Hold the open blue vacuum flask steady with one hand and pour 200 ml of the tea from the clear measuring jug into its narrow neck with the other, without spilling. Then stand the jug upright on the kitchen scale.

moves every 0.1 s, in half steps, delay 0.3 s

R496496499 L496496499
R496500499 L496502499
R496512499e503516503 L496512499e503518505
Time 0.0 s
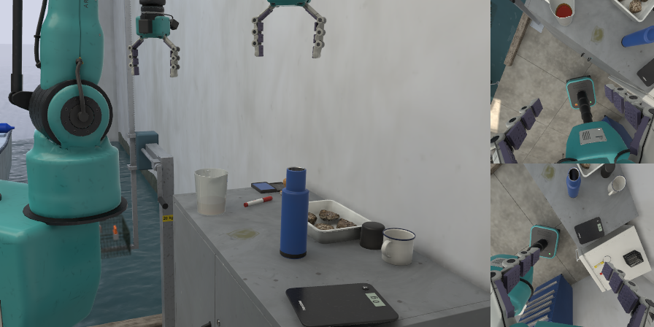C514 R522504521501600500592499460116e433437459 L436520606500600500591500460116e370446521

R496528499e503532503 L496528499e503534505
R496546499e503548503 L496546499e503550505
R496562499e503556503 L496562499e503558505
R496562499e503558503 L497564497e503560505
R497562497e503558503 L497564497e503562505
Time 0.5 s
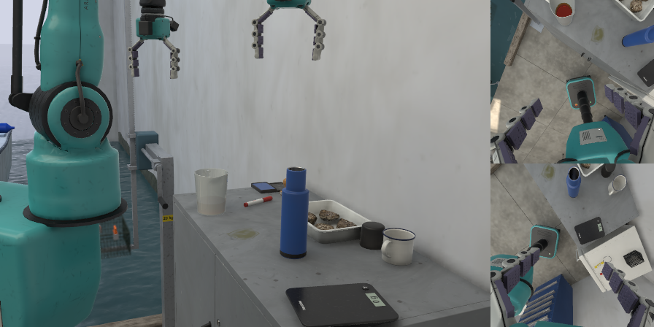C514 R522505521500600500592500460116e434439459 L436522606500600500591500460116e370447521

R497556497e503558503 L497558497e503562505
R497554497e503560503 L496554499e503562505
R496554499e503560503 L496554499e503562505
R496554499e503560503 L496554499e503562505
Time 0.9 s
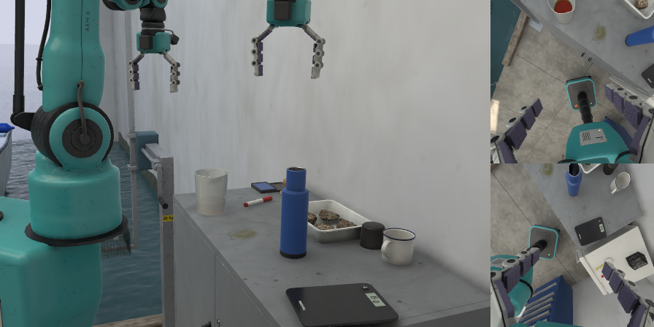C514 R522515521500600500592500460116e434447459 L436532606500600500591500460116e370456522

R496556499e503560503 L496556499e503562505
R496554499e503560503 L498556499e503562505
R496548499e501560502 L496548499e503562503
R496534499e501552502 L496534499e501554502
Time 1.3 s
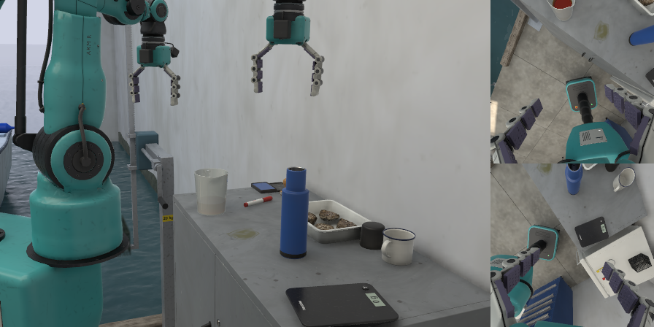C514 R522524521500600500592500460116e434456459 L436541606500600500591500460116e370465522

L496518499
hold
hold
hold
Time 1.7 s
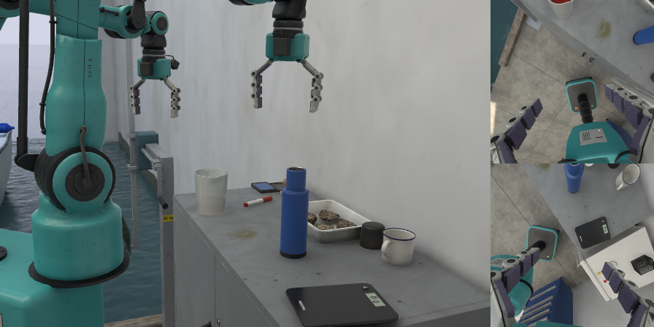C514 R522532521500600500592500460116e434465459 L436549606500600500591500460116e370474521

R497500503500502500460 L500500500501498498460
R497504512500506500460 L503504505502496499460
R494514534498518501460 L510514517507492496460
R493526560495532503460 L518526532514486494460
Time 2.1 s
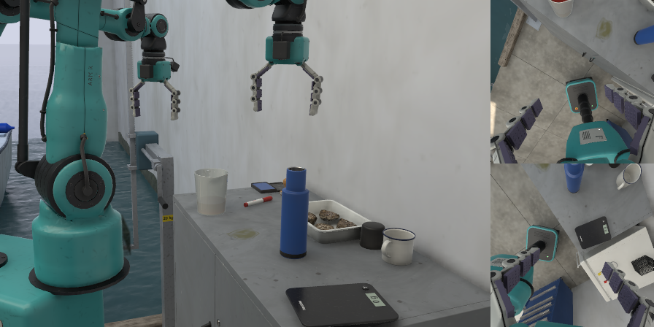C514 R522533521500600500592500460116e434467459 L436550606500600500591500460116e370476521

R492542593495548505460 L529538552521478492460
R492552616492560506473 L538548565526470491462
R489560632492566506500 L543554575529466492500
R489562638491570508500 L544558577531466492500
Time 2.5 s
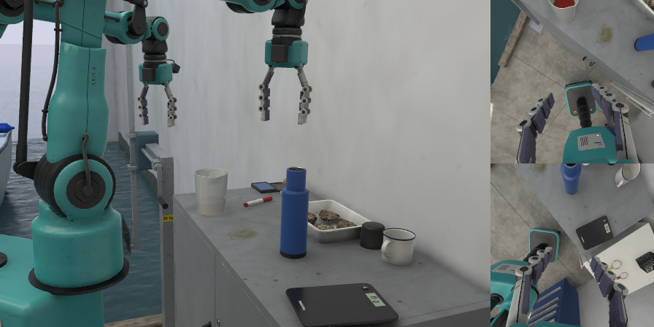C514 R521535525500600499589500453077e436467461 L437552608501600503593500463076e370476522

R488564642493572509500 L544558577533466493500
R488564642493572509500 L543556575533466495500
R488564642495572509500 L543556575532466497500
R490564643495570511500 L541556574532466497500
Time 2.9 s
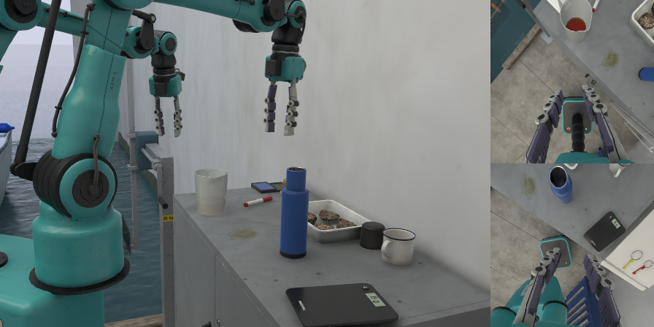C514 R521544544496600495569500428050e446471473 L444560618504598517598500478038e374479526

R494564644497568512500 L541558576534466499500
R496562644499566512500 L539558574533466501500
R497564643501562513500 L537558573530468503500
R497564643501560513500 L535558573530470503500
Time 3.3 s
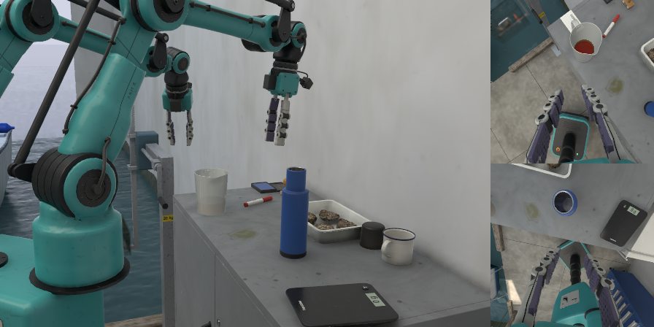C514 R520556568488599495533499406050e457479488 L451571632500593536600500499038e381485531

R500568639502556513500 L533560572528470504500
R498572637502552513500 L530562571526472503500
R498576622503546511500 L522564569524476505500
R494578607503538511500 L518562561520480504500
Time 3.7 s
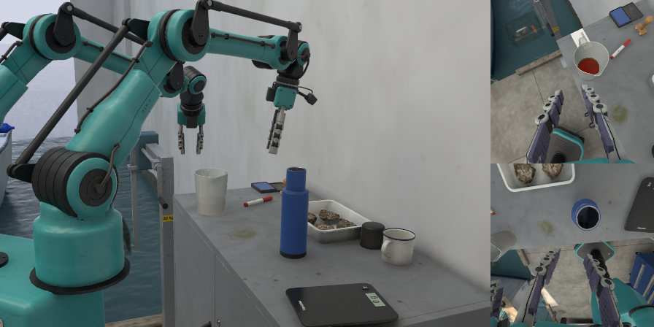C514 R520566591480598499500499400050e466493504 L458580643491586550599501516038e390495537

R492572577504526507500 L508554550513486504500
R490562549505516505500 L502544538
R491544524 L495528524504496501500
R491526510502504501500 L494516513
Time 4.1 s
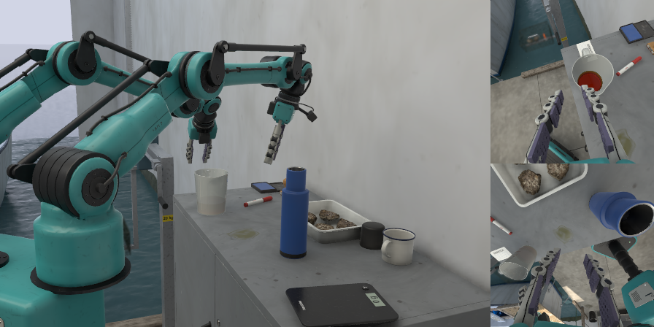C514 R520578610474596505477499403050e473513517 L462590654482580558596500529038e399509544

hold
R496502501
hold
hold
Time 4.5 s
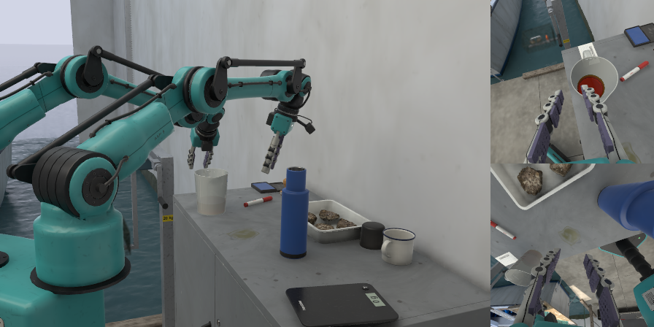C514 R519585615473596508472500404050e474521521 L462595658480578559595500531038e402517547

hold
L496496499
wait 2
R495496496 L496494499
R493494496 L494494498
R493492496
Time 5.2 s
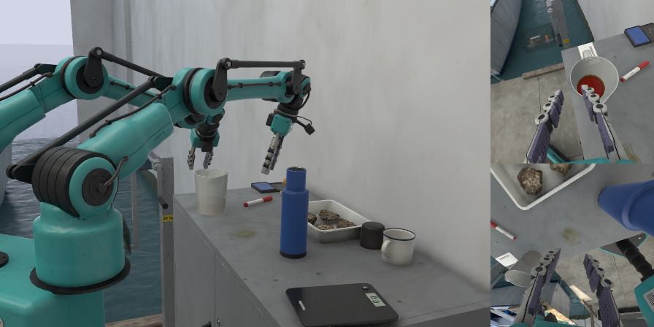C514 R519586615473596508472500404050e474522521 L462596658480578559595500531038e402518547

L494494498
hold
hold
hold
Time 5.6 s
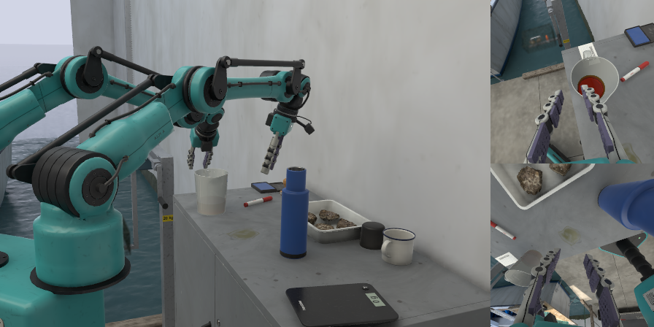C514 R518585615473596508472500404050e474521521 L462596658480578559595500531038e402517547

L495502503
L493510509
L491524523
L488540536
L485550546
L484556548
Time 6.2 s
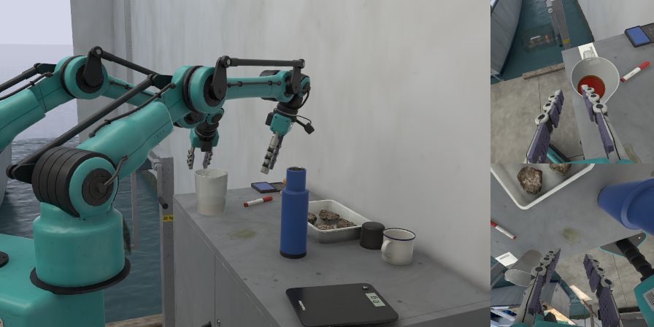C514 R518585615473596508472500404050e474521521 L461596659480578559595500531038e402518548

L483552543
L486546535
L487532525
L491520516
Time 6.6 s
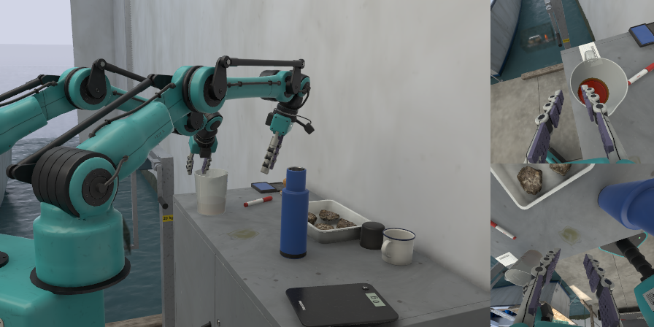C514 R518585615473596508472500404050e474521521 L460603665480578559595501531038e402525551

hold
hold
hold
hold
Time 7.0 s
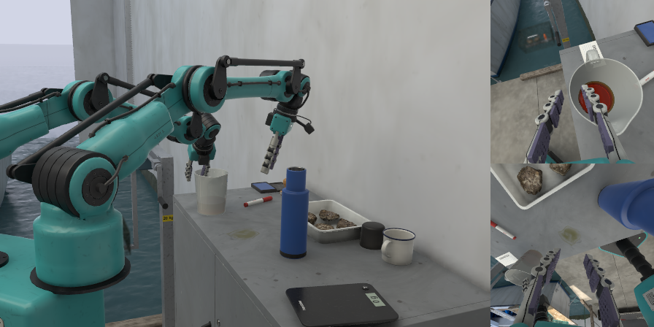C514 R518585615473596508472500404050e474520521 L458610670480578559595500531038e402533554

L496496499502500499462
hold
hold
L496496499500500500500
hold
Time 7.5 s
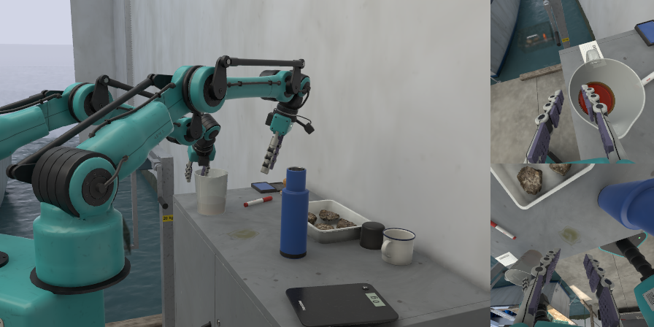C514 R518585615473596508472500404050e474521521 L458610670480578559595500531038e402534555

hold
hold
hold
L499494498
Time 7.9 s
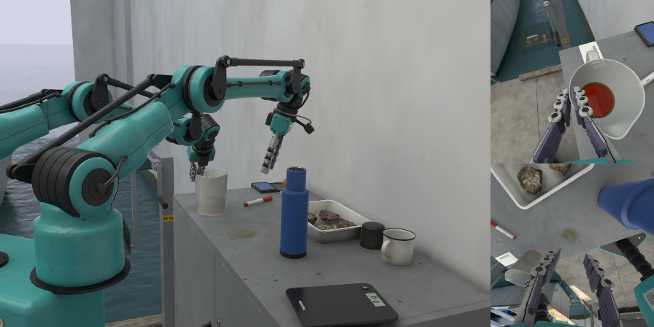C514 R518585615473596508472500404050e474521521 L458610671481578560595500531006e402533555

L499492498
L499484498
L497480495500504500500
L498476493500516500500
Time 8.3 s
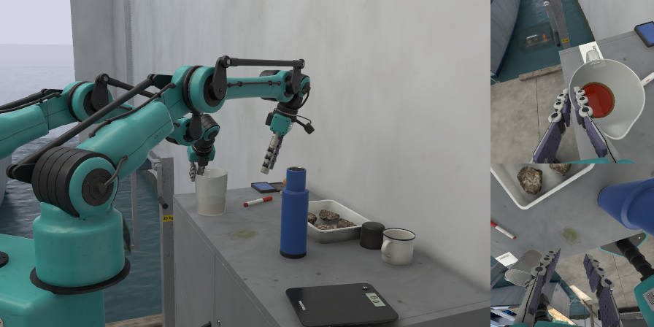C514 R518585615473596508472500404050e474521521 L458610671481578560595500531006e402533555

L501478488500526500500
L507482483501538498500
L510486480501546498500
L510488478501552498500
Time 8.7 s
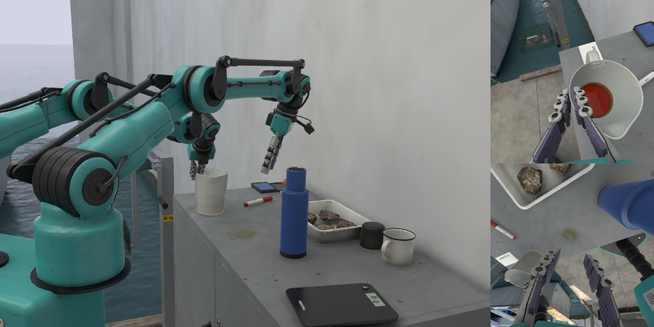C514 R518585615473596508472500404050e474520521 L458609670481578560596501529006e402531554

L513490477501554498500
L515492477501554498500
L517492478502554499500
L521492477502554499500
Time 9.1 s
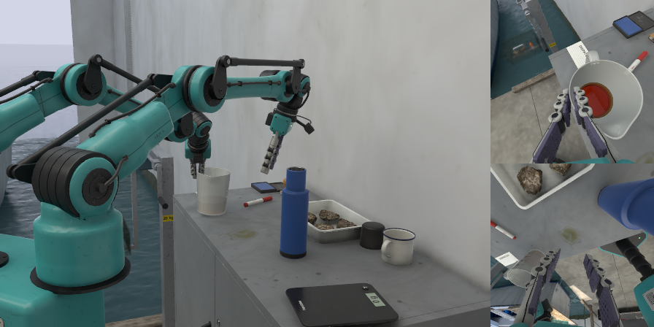C514 R518585615473596508472500404050e474520521 L460607668495578562600500507006e398521552

L523492477501554498500
L523494477501554498500
L525492478501554498500
L527494477501554498500
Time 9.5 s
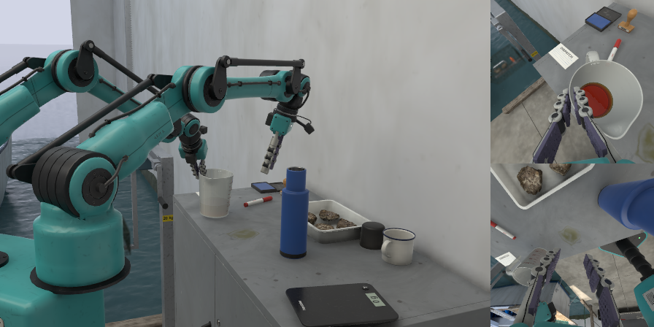C514 R518585615473596508472500404050e474521521 L463607665513578561598500478006e394513551

L529492473501554498500
L531492473501554498500
L531492471501554498500
L534494470501554498500
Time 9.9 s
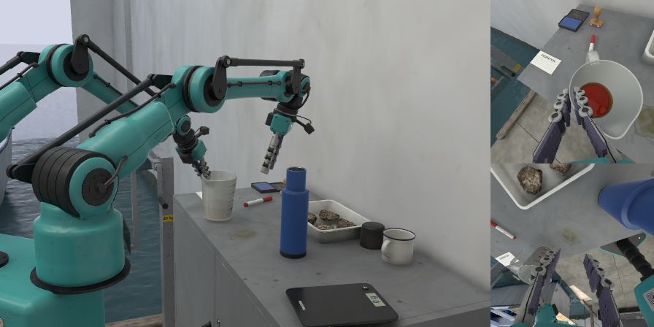C514 R518585615473596508472500404050e474521521 L467607662528578556589500455006e391511551

L535494471501554498500
L536494469501554498500
L538494467501554498500
L539494465501554498500
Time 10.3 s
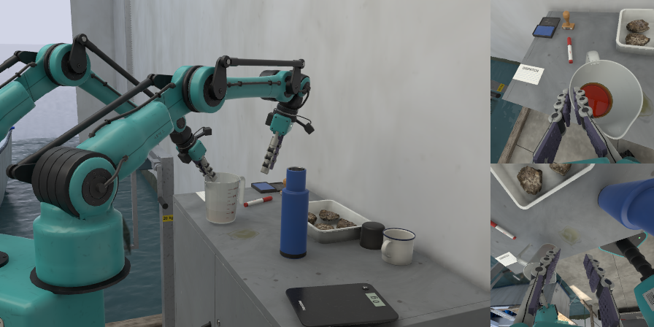C514 R518585615473596508472500404050e474521521 L473607658544578544570500429006e390511553

L540492464501556498500
L540492462499556498500
L541492460499556498500
L541494458499554498500
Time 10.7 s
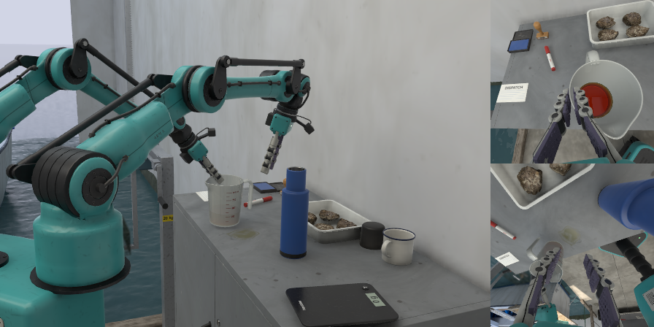C514 R518585615473596508472500404050e474521521 L478607654554578532550501414006e389513555

L542494454499554498500
L543494452499554498500
L541494451501554498500
L539498453501550498500
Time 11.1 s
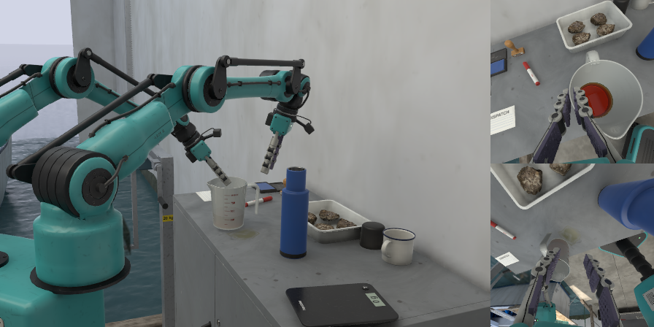C514 R518585615473596508472500404050e474520521 L485607648561578514523500403006e391519557

L533502457501544498500
L521508469499532498500
L512512481498520499500
L503510488
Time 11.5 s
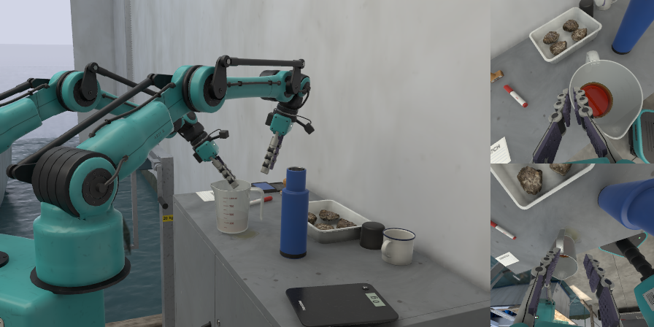C514 R518585615473596508472500404050e474520521 L492607641562578495491501400006e394528559

L498506493
L497504497
hold
hold
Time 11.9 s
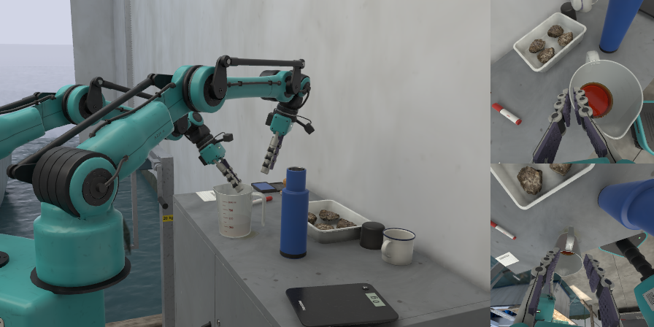C514 R518585615473596508472500404050e474520521 L496609637561578485477500403006e396536561

hold
L497502497502500499540
L497500497502500499540
L497500497502500499540
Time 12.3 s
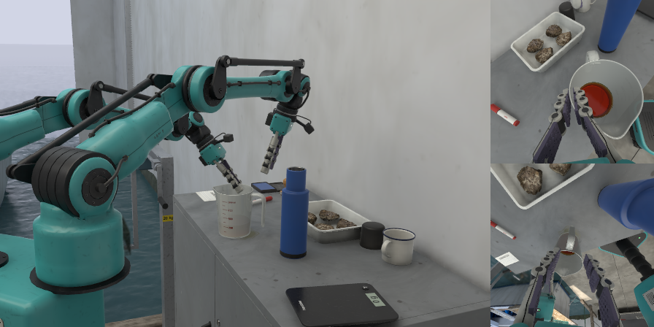C514 R518585615473596508472500404050e474521521 L496609637561578484476499403006e396538561

L494496498502500499540
R497496497 L492490500501500498540
L485482502501500498540
L472464504500500500540
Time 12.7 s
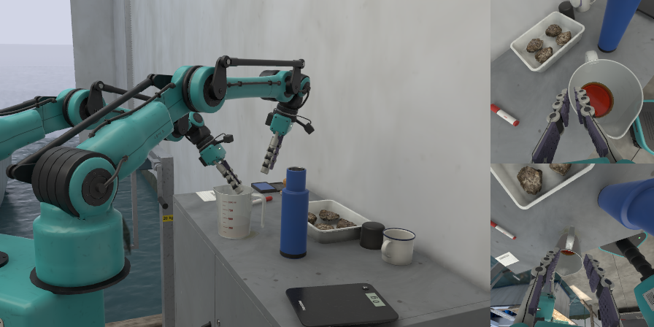C514 R518585615473596508472500404050e474521521 L496610636561578484476499403020e396538561

L459446507500498500540
L451430503501498498521
L454422493499494496500
L471426465498488491500
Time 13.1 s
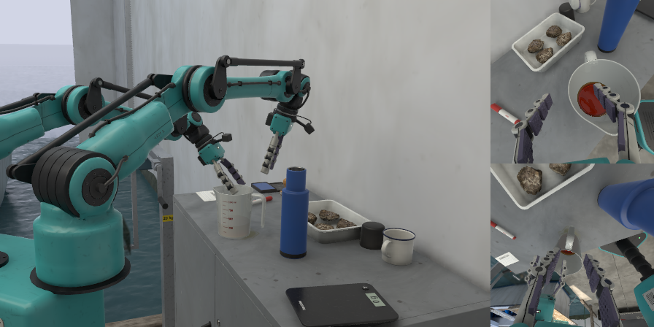C514 R518585615473596508472500404050e474520521 L494608637561578485476500403095e395535561

L492432435498480487500
R496500499 L514448400497472480500
R496506501 L531462376496466476500
R493512502 L544480361498462472500
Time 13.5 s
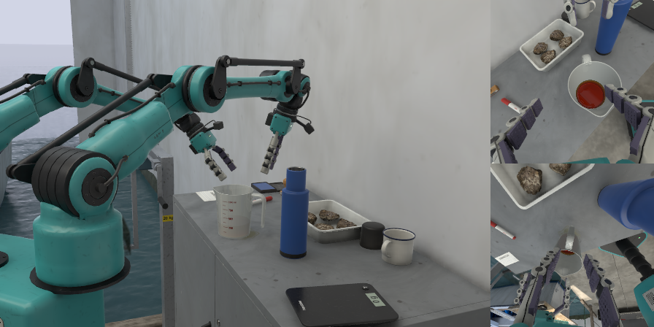C514 R518585615473596508472500404050e474520521 L489599637562577486478500403116e391522559

R493516504 L549492358498460470500
R492520506 L553506359501458469500
R492520506 L554516362503458470500
R492520506 L558526365504458470500
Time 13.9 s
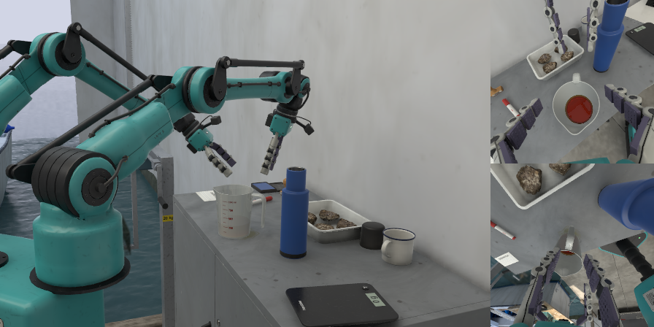C514 R518586615473596508472500404050e474521521 L492592620572569497495500400116e388502547

R493520504 L558534371506458473500
R493518504 L554538384505462474500
R491518504 L550538400507466477500
R491516504 L544538419506472479500
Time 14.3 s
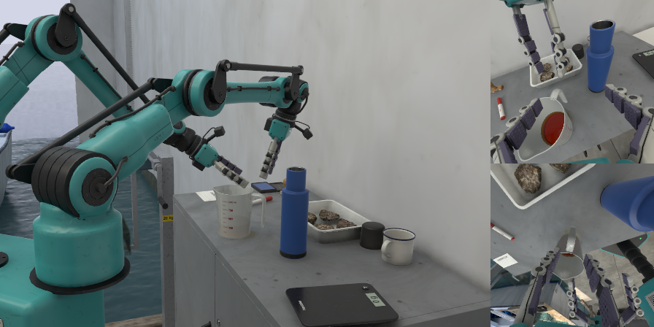C514 R518589616473596508472500404050e474523522 L500594602580558513515501401116e392495535

R491514504 L542536433507476483500
R493514502 L538536446506478485500
R493514502 L537536457505480489500
R493516502 L538534467505484489500
